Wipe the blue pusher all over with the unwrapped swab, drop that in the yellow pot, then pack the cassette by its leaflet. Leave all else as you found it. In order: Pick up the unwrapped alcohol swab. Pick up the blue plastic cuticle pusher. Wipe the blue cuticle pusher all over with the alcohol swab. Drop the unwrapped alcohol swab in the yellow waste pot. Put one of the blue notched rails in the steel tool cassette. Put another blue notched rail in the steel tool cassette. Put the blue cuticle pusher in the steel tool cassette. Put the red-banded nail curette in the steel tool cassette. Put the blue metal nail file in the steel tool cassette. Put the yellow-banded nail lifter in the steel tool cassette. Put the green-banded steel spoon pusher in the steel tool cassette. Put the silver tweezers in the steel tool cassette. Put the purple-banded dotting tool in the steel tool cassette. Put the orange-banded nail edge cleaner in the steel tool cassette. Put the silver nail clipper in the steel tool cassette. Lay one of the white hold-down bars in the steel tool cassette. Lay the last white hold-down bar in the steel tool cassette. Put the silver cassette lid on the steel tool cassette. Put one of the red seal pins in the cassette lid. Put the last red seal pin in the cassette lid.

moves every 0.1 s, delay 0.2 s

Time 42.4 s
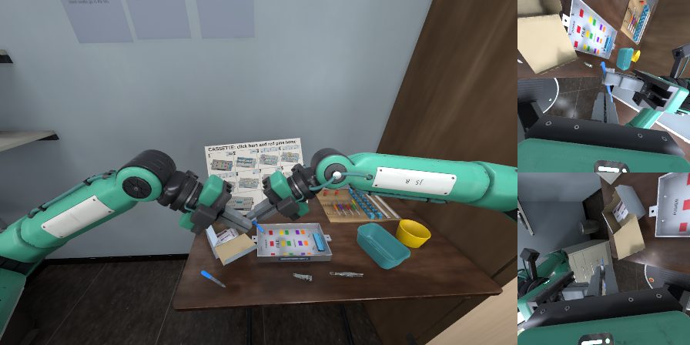C529 R495577328424564497564576503006e628546310 L496572318576565504563424516013e371579304

L503494497489487499500
L503494497490488499500
L503495498491489499500
L503496499493492500500
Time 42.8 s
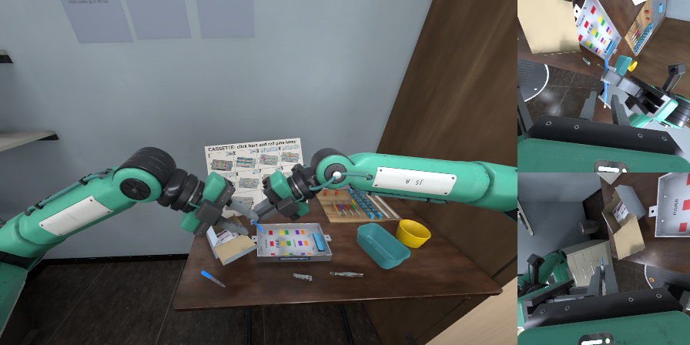C529 R495577328424564497564576503006e628546310 L497570317576565509557428539028e372576306

L501497499496495500500
L500498499498498500500
L500499498
hold
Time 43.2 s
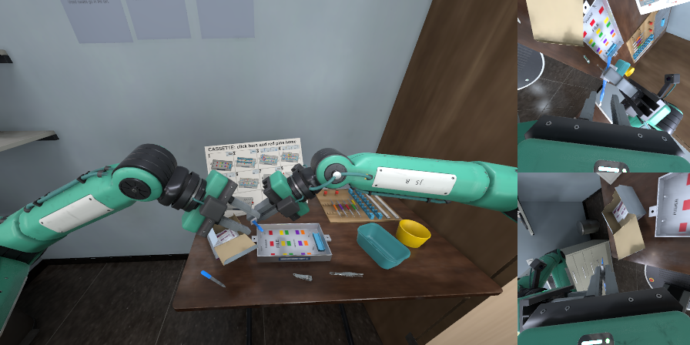C529 R495577328424564497564576503006e628546310 L498569317575565511552432551028e373573307

hold
L504504499500500500494
L508508499
L509509500
L508508500
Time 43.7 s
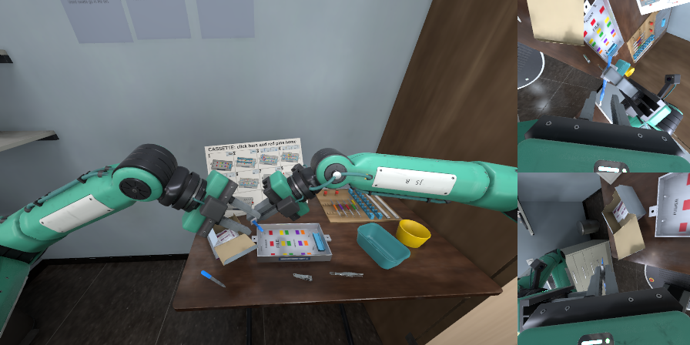C529 R495577328424564497564576503006e628546310 L499570317575566511552432552028e374574307

L505504499
hold
L500499499
L500500499501500500478
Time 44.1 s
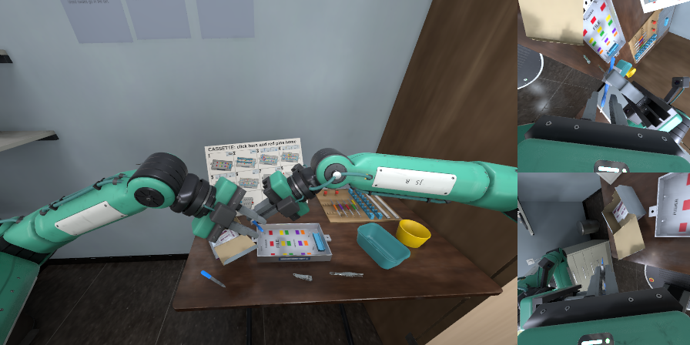C529 R495577328424564497564576503006e628546310 L502573317575565510552432552022e376576309

hold
L500499499
hold
hold
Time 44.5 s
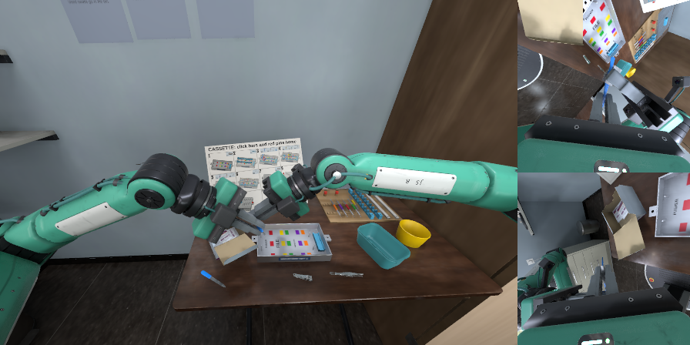C529 R495577328424564497564576503006e628546310 L502573317575565511552432551006e376576309

hold
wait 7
L499500498503503500500
L498501498506506500500
L496502497508509500500
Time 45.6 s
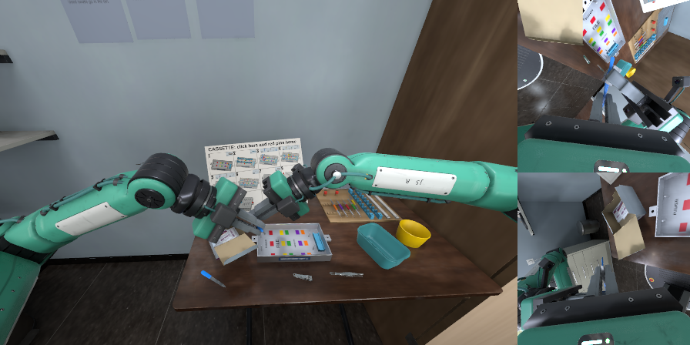C529 R495577328424564497564576503006e628546310 L502573317575565511552432551006e376576309

L496502497509512501500
L495503497511513501500
L496503497512513501500
L496503497511513501500
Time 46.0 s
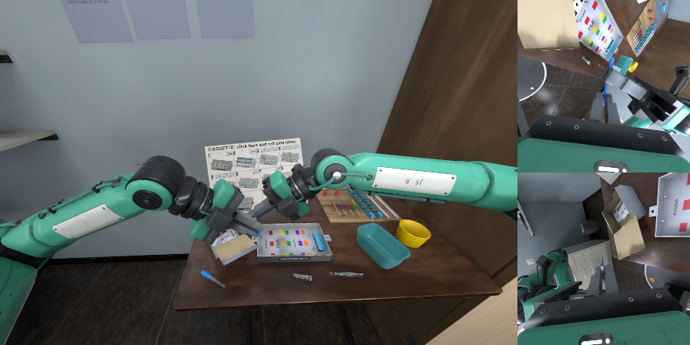C529 R495577328424564497564576503007e627546310 L501574316576564509557428539006e375578308

L496502498510512501500e496503496
L496502499509510500500e495502495
L497502499507508500500
L498501499504505501500
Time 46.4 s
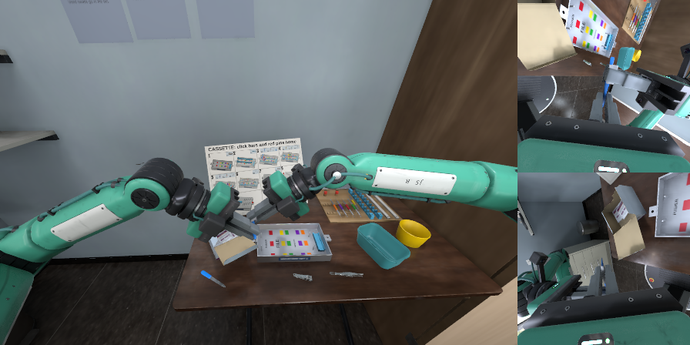C529 R495577328424565498564576503007e628546310 L499576316577564504563424513006e373580306

hold
hold
R500499496
R500499494
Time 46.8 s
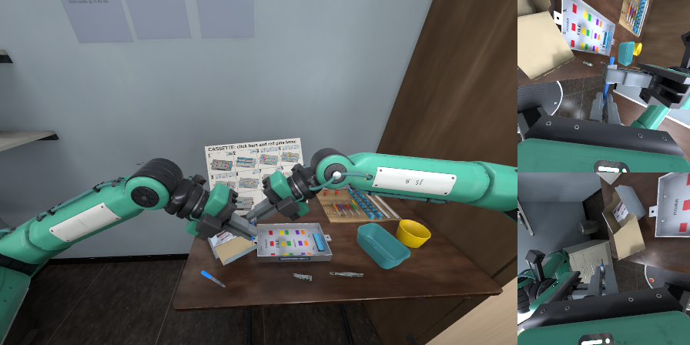C529 R495577328424564498564576503006e628546310 L499576316577564502564423502006e373580305

R500500492
R499500491499500500500
R499500492
R499499494500500501500 L500499501501499498500
